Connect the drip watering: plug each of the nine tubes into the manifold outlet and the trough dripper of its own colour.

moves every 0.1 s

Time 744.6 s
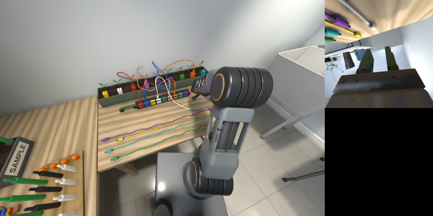C553 R590634376579556525474493596032e546548302 E501553

R504519504495492490500
R502511502497495494500
R501504501
hold
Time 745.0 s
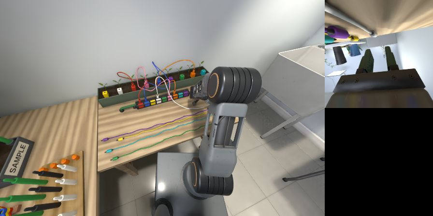C553 R591639378582550529467500594032e546551307 E501553

hold
hold
R505504500500498500491
R509509500500496500500
R511513500500495500500
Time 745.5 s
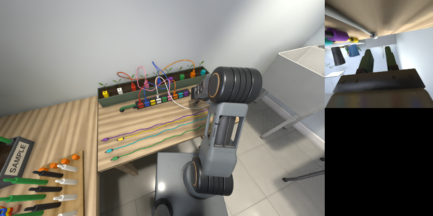C553 R593641378581550531464500593032e547552307 E501553

R509515500500495500500
R506515500501495500500
R504515500501496500500
R502512500500497500500
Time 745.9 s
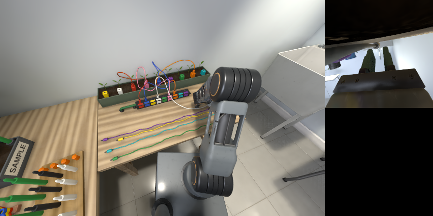C553 R595647378579550537458499591023e550554310 E501553

R501510500
hold
hold
R500502500500500500477
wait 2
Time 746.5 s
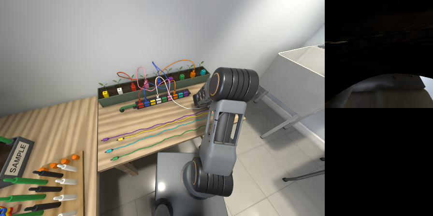C553 R596650378578549538457500590023e550555312 E501553

hold
hold
hold
hold
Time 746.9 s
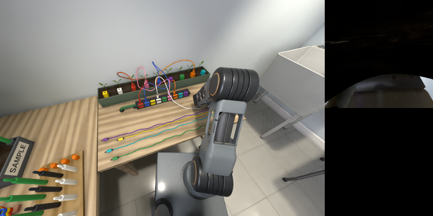C553 R596650377579549537457500590013e550555311 E501553

hold
hold
R499502502500500501500
hold
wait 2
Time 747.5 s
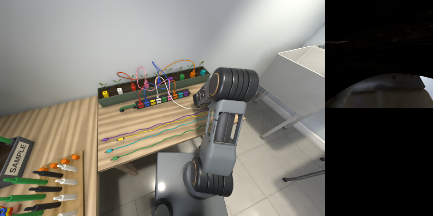C553 R596650378579549537457500590013e550555312 E501553

R497491501
R494479501
R490465500501501501500
R487459500501502503500
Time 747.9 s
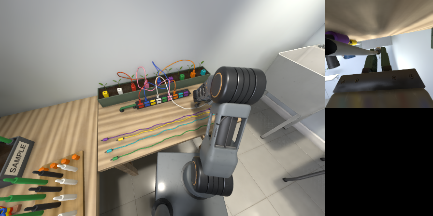C553 R594642378578550537457499590013e548551306 E501553

R482452501502505507500
R480450501503507510500
R476450502503508512500
R473451502503509513500
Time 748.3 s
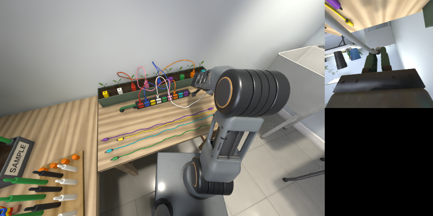C553 R584619378573560532468490594013e545544293 E501553

R470454501503509513500
R468457501504508512500
R464459502504508512500
R461461502504509513500
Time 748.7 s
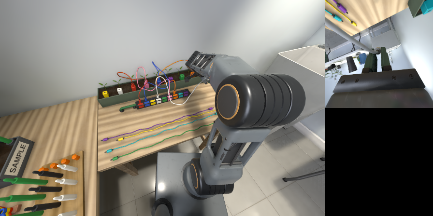C553 R570601379565571527482480596013e542541285 E501553

R458465503503509513500
R457469503503509512500
R454472503503509512500
R453476502504509512500
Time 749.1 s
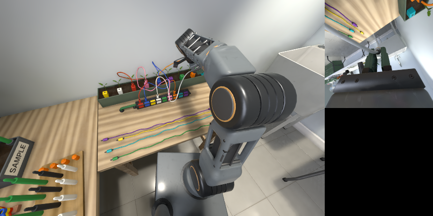C553 R551588380555580523498473596013e539541285 E501553

R452480502504508512500
R451482503504508512500
R450485503503509513500
R449489503503509513500
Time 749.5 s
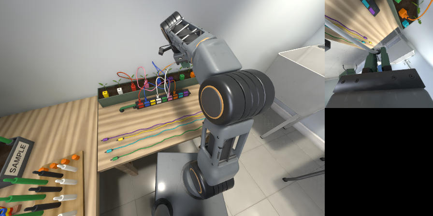C553 R530580381543588522515469594013e535543289 E501553

R449492503504509512500
R449493503504508512500
R449496502504508512500
R449498502503508513500
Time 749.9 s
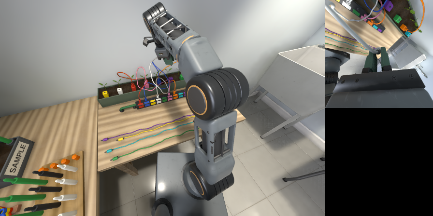C553 R511578382532592522530468590013e529546294 E501553

R448499503503509513500
R448500503504509513500
R448501502504508512500
R448501502504508512500
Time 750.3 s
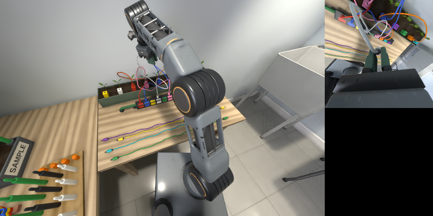C553 R490578383518595524546470584013e522550300 E501553

R448501502504508513500
R448502502504509513500
R449503501504508512500
R448505501504508512500
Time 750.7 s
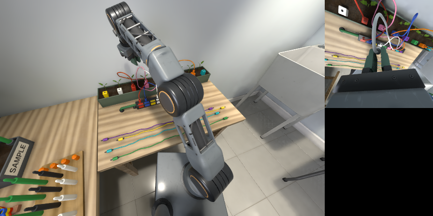C553 R465579384503596529562476575013e513557304 E501553

R449505500504508513500
R449507499504508513500
R451511498504508513500
R454516497503508512500
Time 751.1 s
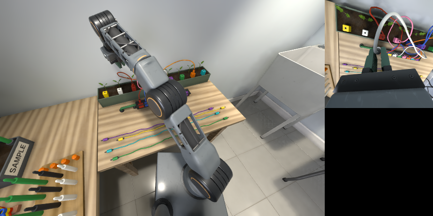C553 R444583383489593534574484565013e504564307 E501553

R458522498503508513500
R463529499504508512500
R480535498504508511500
R495539496504507511500
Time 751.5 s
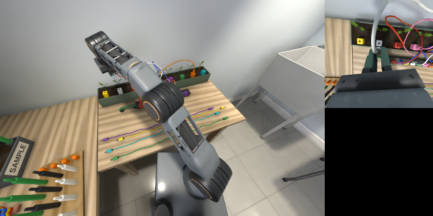C553 R432596382479589541583494555013e502564304 E501553

R505541495503505509500
R506541495501504506500
R503538497500502503500
R502531499
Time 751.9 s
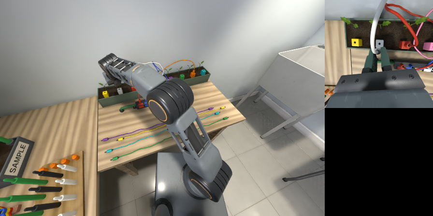C553 R433612380474586544586500551013e506557299 E501553

R501521499
R501511500
hold
R501500500
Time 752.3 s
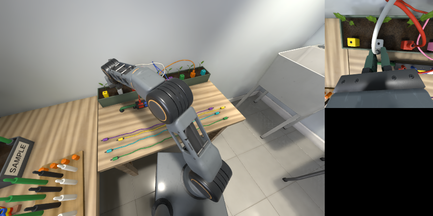C553 R433616380474586544586500551013e506558300 E501553

hold
hold
hold
hold
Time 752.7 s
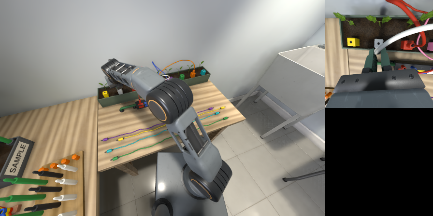C553 R434616380474586544586500551013e506558300 E501553

hold
R497508505501500500500
R494515509
R494517508
